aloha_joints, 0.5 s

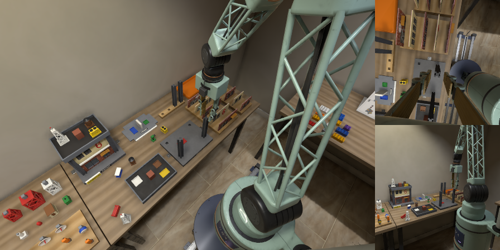R joints 103 13 134 0 33 -115, -80 -470 207, 0 0 -100, -20 98 0, 44. Torso joints 30. Base. Camera 343 -22 930, -33 -49 -80, -83 55 1
[1.803, 0.229, 2.341, 0.007, 0.573, -2.010, 0.25, 0.030, 0.000, 0.000, 0.000]

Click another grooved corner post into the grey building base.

[1.758, 0.285, 2.113, 0.006, 0.751, -1.964, 0.25, 0.030, 0.000, 0.000, 0.000]
